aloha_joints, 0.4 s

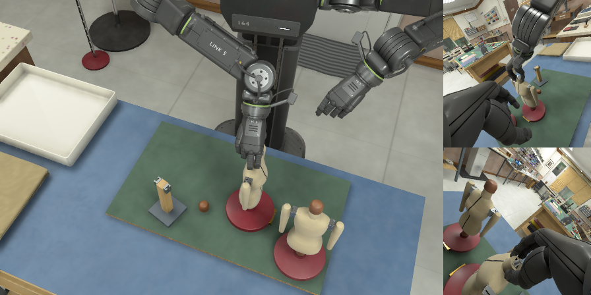R joints 116 8 -116 92 75 -62 89, 563 44 268, 2 0 -100, 100 2 2, 18, tips 13 22 104, 19 53 105, 5 53 105, -8 36 47, -18 35 43. L joints 134 71 -121 121 116 -52 15, 432 189 344, -18 -26 -95, -82 57 0, 24, tips 12 -14 104, 13 -64 106, 5 -37 62, -8 -34 56, -18 -33 50. Torso joints 753. Base. Camera 1164 92 1149, -57 -12 -81, -20 98 0
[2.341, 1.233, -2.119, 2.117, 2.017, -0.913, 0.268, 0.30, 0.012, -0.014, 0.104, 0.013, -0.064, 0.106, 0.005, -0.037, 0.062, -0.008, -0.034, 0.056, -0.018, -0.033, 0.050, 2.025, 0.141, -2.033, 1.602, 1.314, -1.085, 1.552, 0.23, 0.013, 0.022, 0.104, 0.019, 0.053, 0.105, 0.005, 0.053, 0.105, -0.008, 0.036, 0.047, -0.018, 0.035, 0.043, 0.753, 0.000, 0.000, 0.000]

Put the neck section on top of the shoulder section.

[2.341, 1.234, -2.118, 2.117, 2.017, -0.913, 0.268, 0.30, 0.012, -0.014, 0.104, 0.013, -0.064, 0.106, 0.005, -0.037, 0.062, -0.008, -0.034, 0.056, -0.018, -0.033, 0.050, 2.023, 0.142, -2.033, 1.598, 1.314, -1.080, 1.540, 0.27, 0.013, 0.020, 0.104, 0.020, 0.056, 0.105, 0.005, 0.055, 0.106, -0.008, 0.036, 0.047, -0.018, 0.035, 0.043, 0.752, 0.000, 0.000, 0.000]
